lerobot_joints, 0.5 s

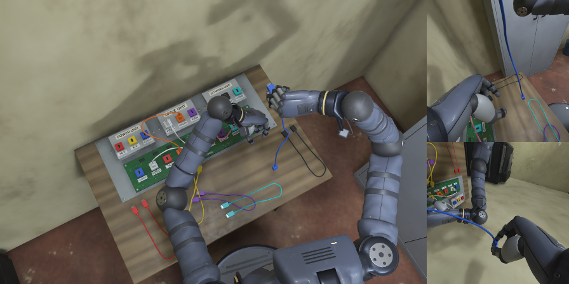R joints 92 32 -35 102 85 -78 -59, 537 -71 519, 87 22 -44, -26 96 -3, 4, tips 15 34 124, 16 60 125, 6 45 63, -10 43 56, -22 42 50. L joints 74 9 -50 73 93 -91 -9, 519 -59 230, -38 -8 -92, -24 97 1, 16, tips 15 -25 125, 15 -68 126, 6 -44 74, -10 -40 66, -22 -39 60. Torso joints 663. Base. Camera 102 250 1489, 33 -12 -94, -28 -96 3
{"right_j1.pos": 92.1, "right_j2.pos": 31.7, "right_j3.pos": -35.3, "right_j4.pos": 102.2, "right_j5.pos": 84.7, "right_j6.pos": -78.5, "right_j7.pos": -58.7, "right_grip.pos": 4, "right_thumb_x.pos": 14.7, "right_thumb_y.pos": 34.1, "right_thumb_z.pos": 123.9, "right_index_x.pos": 15.5, "right_index_y.pos": 60.5, "right_index_z.pos": 125.0, "right_middle_x.pos": 6.4, "right_middle_y.pos": 45.2, "right_middle_z.pos": 62.6, "right_ring_x.pos": -9.9, "right_ring_y.pos": 43.0, "right_ring_z.pos": 55.9, "right_little_x.pos": -21.9, "right_little_y.pos": 41.9, "right_little_z.pos": 50.4, "left_j1.pos": 73.8, "left_j2.pos": 9.2, "left_j3.pos": -49.5, "left_j4.pos": 72.9, "left_j5.pos": 92.7, "left_j6.pos": -90.5, "left_j7.pos": -9.4, "left_grip.pos": 16, "left_thumb_x.pos": 15.1, "left_thumb_y.pos": -25.1, "left_thumb_z.pos": 124.6, "left_index_x.pos": 15.0, "left_index_y.pos": -67.9, "left_index_z.pos": 125.6, "left_middle_x.pos": 6.1, "left_middle_y.pos": -43.8, "left_middle_z.pos": 74.2, "left_ring_x.pos": -10.1, "left_ring_y.pos": -40.2, "left_ring_z.pos": 65.9, "left_little_x.pos": -21.5, "left_little_y.pos": -38.7, "left_little_z.pos": 59.6, "t1.pos": 662.9, "forward.pos": 0.0, "left.pos": 0.0, "turn_left.pos": 0.0}

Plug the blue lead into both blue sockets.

{"right_j1.pos": 98.6, "right_j2.pos": 27.8, "right_j3.pos": -35.4, "right_j4.pos": 95.5, "right_j5.pos": 84.5, "right_j6.pos": -80.0, "right_j7.pos": -58.2, "right_grip.pos": 0, "right_thumb_x.pos": 16.7, "right_thumb_y.pos": 49.4, "right_thumb_z.pos": 118.8, "right_index_x.pos": 18.2, "right_index_y.pos": 44.8, "right_index_z.pos": 119.2, "right_middle_x.pos": 6.4, "right_middle_y.pos": 45.2, "right_middle_z.pos": 62.5, "right_ring_x.pos": -10.0, "right_ring_y.pos": 43.2, "right_ring_z.pos": 55.8, "right_little_x.pos": -21.5, "right_little_y.pos": 41.9, "right_little_z.pos": 50.3, "left_j1.pos": 74.1, "left_j2.pos": 7.8, "left_j3.pos": -49.9, "left_j4.pos": 71.8, "left_j5.pos": 92.1, "left_j6.pos": -89.9, "left_j7.pos": -9.2, "left_grip.pos": 16, "left_thumb_x.pos": 15.3, "left_thumb_y.pos": -25.1, "left_thumb_z.pos": 124.6, "left_index_x.pos": 14.9, "left_index_y.pos": -67.9, "left_index_z.pos": 125.6, "left_middle_x.pos": 6.0, "left_middle_y.pos": -43.9, "left_middle_z.pos": 74.3, "left_ring_x.pos": -10.1, "left_ring_y.pos": -40.3, "left_ring_z.pos": 65.7, "left_little_x.pos": -21.8, "left_little_y.pos": -39.5, "left_little_z.pos": 59.0, "t1.pos": 662.9, "forward.pos": 0.0, "left.pos": 0.0, "turn_left.pos": 0.0}
